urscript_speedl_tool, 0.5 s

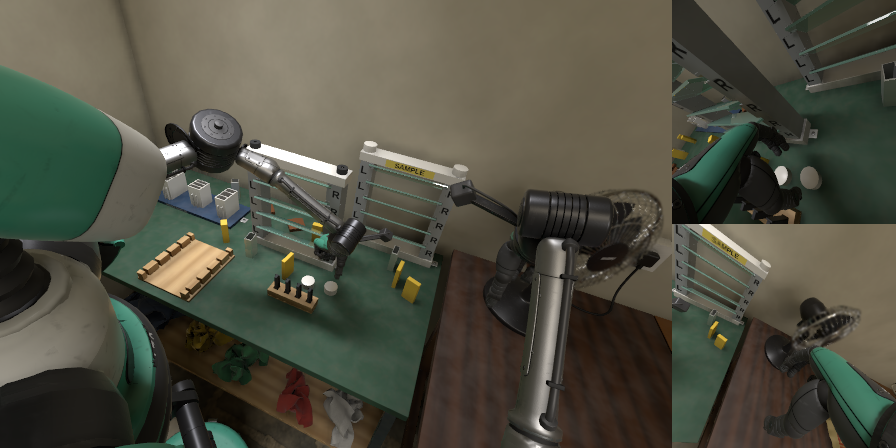R 301 361 338, 2 100 -1, 64 -1 77, 66, tips 15 6 125, 23 87 126, 6 87 126, -10 40 66, -21 39 60. L 57 630 616, 0 100 -1, 28 -1 -96, 54, tips 15 -13 124, 24 -81 125, 7 -81 125, -10 -41 66, -22 -39 59. Base. Camera 721, 6 62 78, 99 -10 0

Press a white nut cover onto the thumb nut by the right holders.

speedl(in_tool([0.000, 0.000, 0.000, 0.00, 0.00, 0.00]), a=5) # right
rq_move(81) # right
set_thumb([0.000, 0.000, 0.000]) # right
set_index([0.000, 0.000, 0.000]) # right
set_middle([0.000, 0.000, 0.000]) # right
set_ring([0.000, 0.000, 0.000]) # right
set_little([0.000, 0.000, 0.000]) # right
speedl(in_tool([-0.001, 0.002, 0.126, 0.02, -0.01, -0.02]), a=5) # left
rq_move(113) # left
set_thumb([0.000, 0.000, 0.000]) # left
set_index([0.000, 0.000, 0.000]) # left
set_middle([0.000, 0.000, 0.000]) # left
set_ring([0.000, 0.000, 0.000]) # left
set_little([0.000, 0.000, 0.000]) # left
set_base([0.000, 0.000, 0.000])
